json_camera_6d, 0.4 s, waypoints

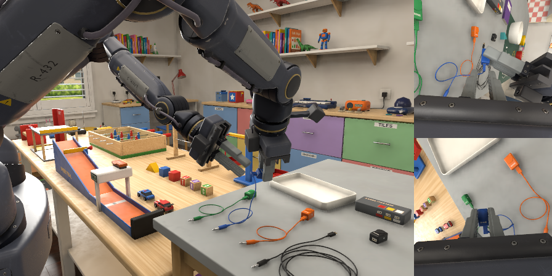R 127 73 653, 5 78 63, 17 61 -77, 17. L 75 62 655, 72 59 -36, 36 -77 -53, 19. Camera 304, -2 -98 -19
{"right": {"position": [0.127, 0.073, 0.653], "rotation": [0.983, -0.151, 0.101, 0.174, 0.614, -0.770], "gripper": 0.017}, "left": {"position": [0.075, 0.062, 0.655], "rotation": [0.585, -0.254, 0.770, 0.364, -0.767, -0.529], "gripper": 0.019}}

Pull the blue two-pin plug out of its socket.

{"right": {"position": [0.127, 0.073, 0.653], "rotation": [0.983, -0.153, 0.103, 0.176, 0.613, -0.770], "gripper": 0.001}, "left": {"position": [0.090, 0.074, 0.647], "rotation": [0.584, -0.258, 0.769, 0.361, -0.767, -0.531], "gripper": 0.019}}
